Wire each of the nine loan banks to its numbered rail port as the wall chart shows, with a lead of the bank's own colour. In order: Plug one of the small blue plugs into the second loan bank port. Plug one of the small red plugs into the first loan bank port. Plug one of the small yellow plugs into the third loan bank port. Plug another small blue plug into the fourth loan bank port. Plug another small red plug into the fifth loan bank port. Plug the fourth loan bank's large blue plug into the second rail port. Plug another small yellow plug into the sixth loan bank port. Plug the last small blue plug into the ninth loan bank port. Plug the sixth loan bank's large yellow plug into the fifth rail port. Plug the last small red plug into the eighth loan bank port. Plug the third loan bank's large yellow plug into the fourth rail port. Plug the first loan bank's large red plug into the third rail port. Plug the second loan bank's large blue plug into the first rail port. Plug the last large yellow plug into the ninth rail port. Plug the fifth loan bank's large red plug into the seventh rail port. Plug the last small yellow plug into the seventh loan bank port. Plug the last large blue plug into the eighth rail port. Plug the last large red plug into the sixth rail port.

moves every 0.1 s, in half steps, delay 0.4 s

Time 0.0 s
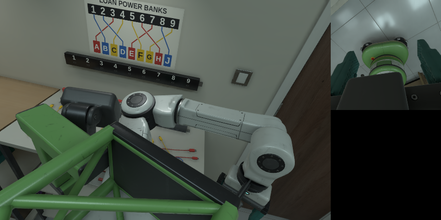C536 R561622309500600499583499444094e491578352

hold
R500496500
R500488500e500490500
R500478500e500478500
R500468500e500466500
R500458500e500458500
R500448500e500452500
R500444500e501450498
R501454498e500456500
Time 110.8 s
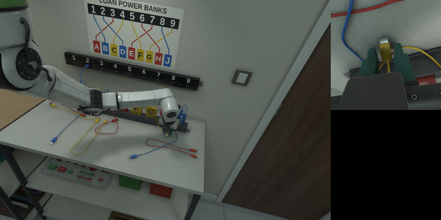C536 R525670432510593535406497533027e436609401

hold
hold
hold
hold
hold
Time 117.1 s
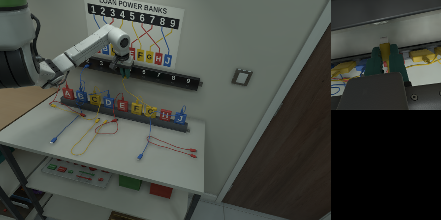C536 R459615479507594533598500480015e393589412

R507498511500498500500
R512496521
R510496522500498500500
R503498516
R502498513
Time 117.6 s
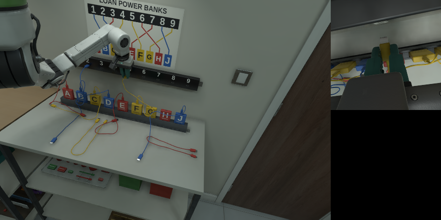C536 R459615479507594533598500480015e393589412

R502498513
R502498515
R504500520
R504500522
R504500522
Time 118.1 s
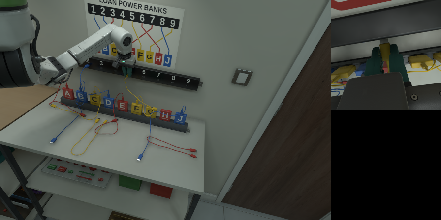C536 R461615483506594533598500481015e396587415

hold
hold
R501500509
R499500502507500498512
R498500499
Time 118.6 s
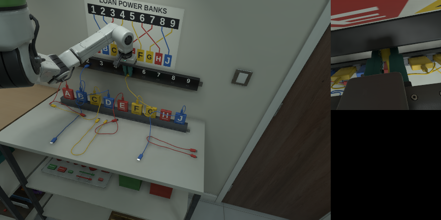C536 R462615485506595531598500481015e398585416

hold
hold
hold
hold
hold
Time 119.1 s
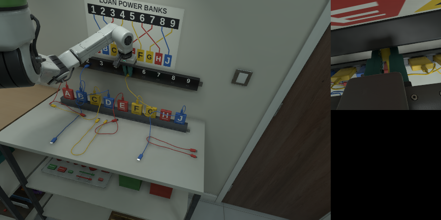C536 R462615485506594533598500481017e397586416

hold
R502476486500500500497
R506454468500502500500
R520450435505512497500e481500494
R536464406508524494500e476518482
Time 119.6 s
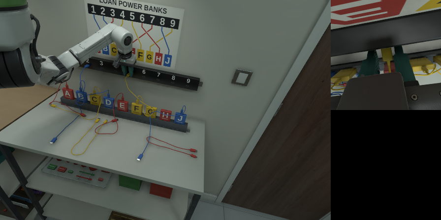C536 R461615485507594534598500481027e397587415

R547484391510534495500
R553498387511538493500
R558508388511542493500
R565512393510544495500
R576516400508546494500e510528482
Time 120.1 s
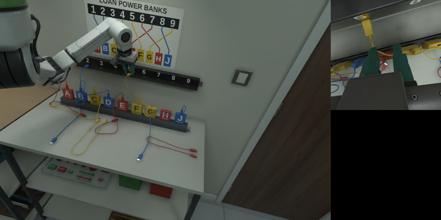C536 R467606470513592537595498470024e394587414

R581518408508548496500
R589520419507550498500
R596522428506552500500
R600526435503552503500
R600532442502550507500
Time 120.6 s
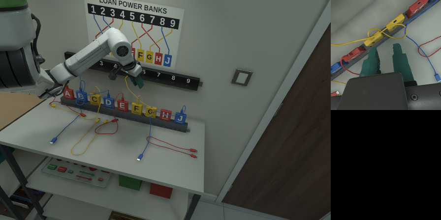C536 R483608442533587536576498436024e393598407

R600540443501550509500e569486528
R597546445499550510500
R594554448498548512500
R592562449498548514500
R587568452499546516500
